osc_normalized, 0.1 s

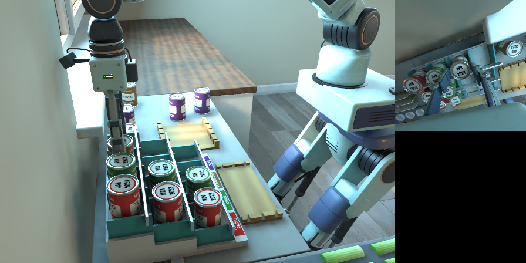R 654 153 944, -1 1 -100, -8 -100 -1, 60. Base. Camera 635 792 1299, -20 -85 -48, -97 23 0

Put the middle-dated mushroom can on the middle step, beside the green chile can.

[-0.001, -0.008, 0.086, 0.000, 0.000, 0.000, 0.13, 0.000, 0.000, 0.000]
